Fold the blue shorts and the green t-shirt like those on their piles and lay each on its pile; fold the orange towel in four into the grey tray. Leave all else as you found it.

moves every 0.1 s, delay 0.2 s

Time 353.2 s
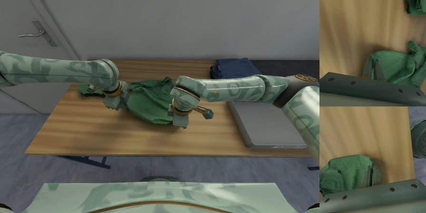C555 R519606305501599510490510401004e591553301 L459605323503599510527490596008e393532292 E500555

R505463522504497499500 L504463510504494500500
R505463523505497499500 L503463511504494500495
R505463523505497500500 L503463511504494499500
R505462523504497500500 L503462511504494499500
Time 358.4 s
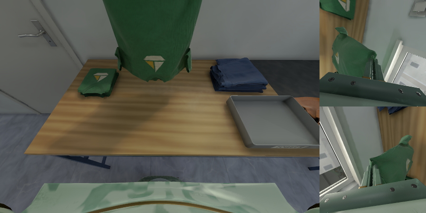C555 R526501361500567574500574433004e586496294 L463501361500567574500426567004e406489283 E500555

hold
hold
hold
hold
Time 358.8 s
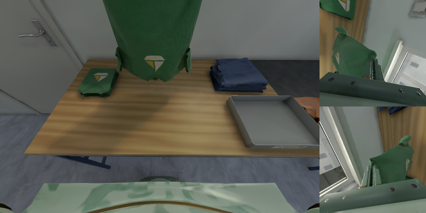C555 R526501361500567574500574433004e586496294 L463501361500567574500426567004e406489283 E500555

hold
hold
hold
hold
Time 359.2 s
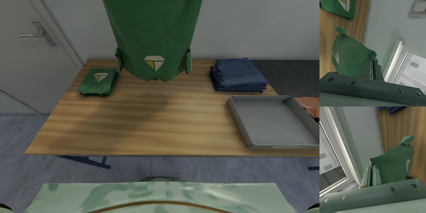C555 R526501361500567574500574433004e586496294 L463501361500567574500426567004e406489283 E500555

hold
hold
hold
hold
hold
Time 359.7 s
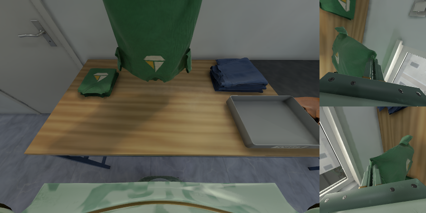C555 R526501361500567574500574433004e586496294 L463501361500567574500426567004e406489283 E500555

hold
R504499511502500500500 L504499511502500500500
R509499523504500500500 L508499524504500500500
R511500530505500500500 L511500530504500500500
R511499530505500500500 L511500530505500500500
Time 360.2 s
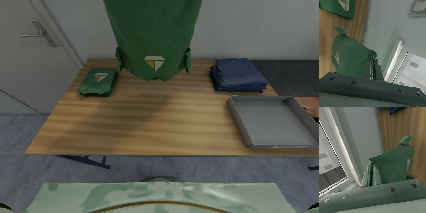C555 R527501363500566575500575434004e587496295 L464501363500566575500425566004e407489285 E500555

R509499528505500500500 L510499528505500500500
R509498528505500500500e498503502 L509499527505500500500
R510499528505500500500e497502502 L510499528505500500500e518505510
R509499528505500501500 L510500529505500500500e520505510
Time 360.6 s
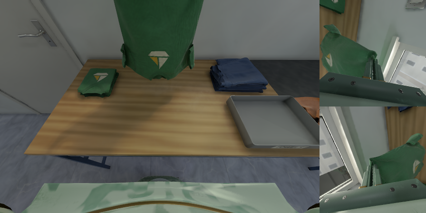C555 R531501375500562579501579438004e586500297 L468501375500562578500422562004e415492290 E500555

R505501526504500501500 L506501527505500500500e516507509
R502503525503500500500 L502504525504500499500
R500505525503500500500 L499505525503500499500
R500505524503500500500 L500505525503500500500
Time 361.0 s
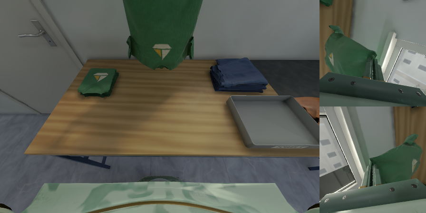C555 R535501387500557582500582443004e583502299 L472502387499557582500418557004e423495295 E500555

R500504524503500500500 L501505525503500500500
R500503523503500500500 L501505522503500500500
R499502514503500500500 L500502513
L500500504
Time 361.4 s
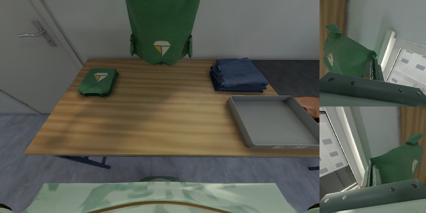C555 R535504398500555584500584445004e577505302 L472504398500555584500416555004e430499299 E500555

hold
R501498498 L500498498
hold
hold
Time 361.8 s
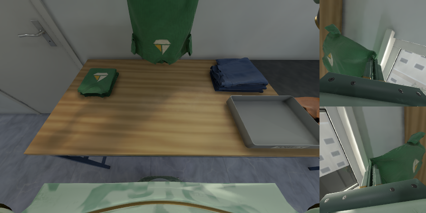C555 R535505402500553585500585447004e574506303 L472505402500553585500415553004e432501300 E500555

hold
R500498499 L500498499
hold
hold
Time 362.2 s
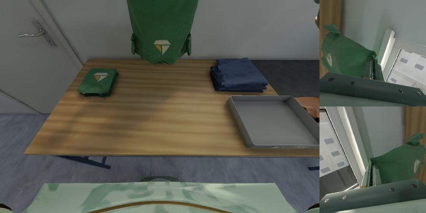C555 R535505402500553585500585447004e575506303 L472505402500553585500415553004e432501300 E500555

hold
hold
hold
hold
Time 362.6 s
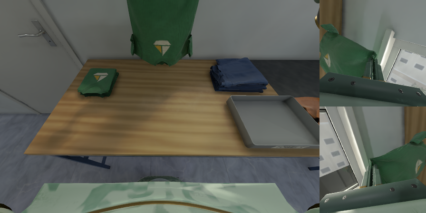C555 R535504402500553585500585447004e574506303 L472505402500553585500415553004e432501300 E500555

hold
hold
hold
hold
